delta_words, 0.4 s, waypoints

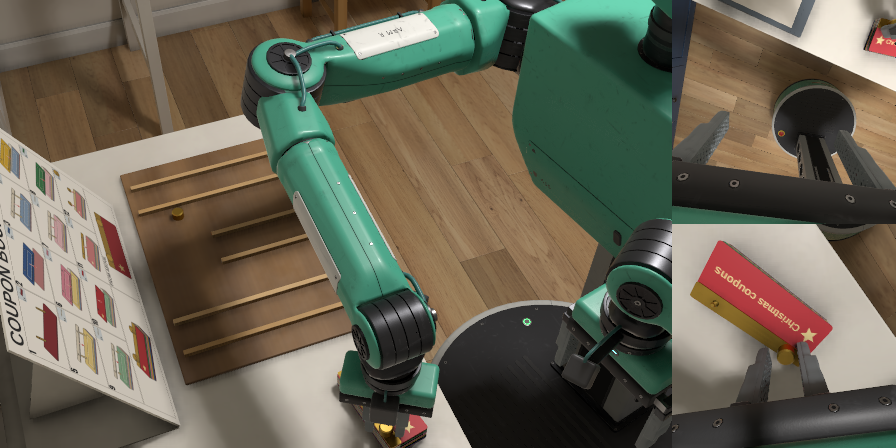R 61 1015 563, 0 100 1, 98 1 -19, 27. L 282 826 492, 0 100 0, -55 0 84, 110. Base. Camera 1059, 0 75 66, 100 0 0

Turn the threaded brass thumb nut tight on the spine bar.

R right 1 tipaway 0 close 27 L right 0 B500500500
